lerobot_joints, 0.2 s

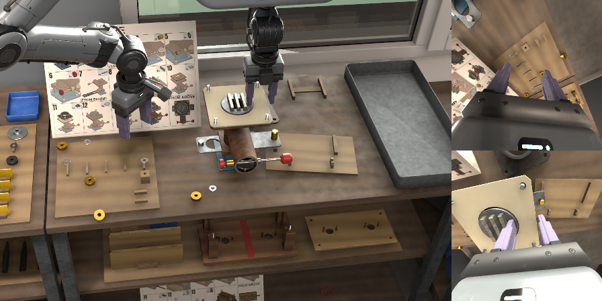R joints 53 17 -119 110 -64 -46 2, 167 -67 994, 0 0 -100, -1 -100 0, 47. L joints -40 52 -26 125 -32 -61 127, 98 260 999, 0 0 -100, -69 72 0, 65. Torso joints 735. Base. Camera -1114 289 2075, 71 -15 -69, -17 -98 4
{"right_j1.pos": 53.3, "right_j2.pos": 16.6, "right_j3.pos": -118.6, "right_j4.pos": 109.8, "right_j5.pos": -63.7, "right_j6.pos": -46.1, "right_j7.pos": 2.2, "right_grip.pos": 50, "left_j1.pos": -40.0, "left_j2.pos": 51.8, "left_j3.pos": -26.2, "left_j4.pos": 125.1, "left_j5.pos": -31.6, "left_j6.pos": -60.6, "left_j7.pos": 127.1, "left_grip.pos": 69, "t1.pos": 735.1, "forward.pos": 0.0, "left.pos": 0.0, "turn_left.pos": 0.0}

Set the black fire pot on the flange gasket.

{"right_j1.pos": 53.3, "right_j2.pos": 16.6, "right_j3.pos": -118.6, "right_j4.pos": 109.8, "right_j5.pos": -63.7, "right_j6.pos": -46.1, "right_j7.pos": 2.2, "right_grip.pos": 57, "left_j1.pos": -40.0, "left_j2.pos": 51.8, "left_j3.pos": -26.2, "left_j4.pos": 125.1, "left_j5.pos": -31.6, "left_j6.pos": -60.6, "left_j7.pos": 127.1, "left_grip.pos": 69, "t1.pos": 735.1, "forward.pos": -0.2, "left.pos": 0.0, "turn_left.pos": 0.0}
